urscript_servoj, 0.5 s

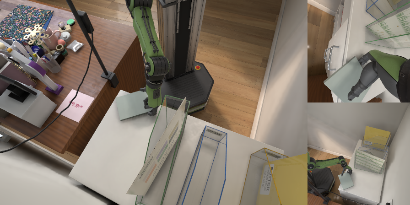R joints 0 20 78 -66 -14, 379 -391 47, -41 -45 -79, 88 2 -47, 96, tips 15 -11 123, 24 104 125, 7 104 126, -10 40 66. Torso joints 915. Camera 777 -441 794, -45 9 -89, 35 93 -8
servoj([0.0018, 0.3574, 1.3562, -1.1571, -0.2387])
rq_move(0)
set_thumb([0.015, -0.011, 0.123])
set_index([0.024, 0.104, 0.125])
set_middle([0.007, 0.104, 0.126])
set_ring([-0.010, 0.040, 0.066])
set_torso([0.915])

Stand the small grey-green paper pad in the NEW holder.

servoj([-0.1416, 0.3573, 1.5097, -1.1377, -0.4175])
set_thumb([0.015, -0.010, 0.125])
set_index([0.024, 0.106, 0.124])
set_ring([-0.010, 0.041, 0.065])
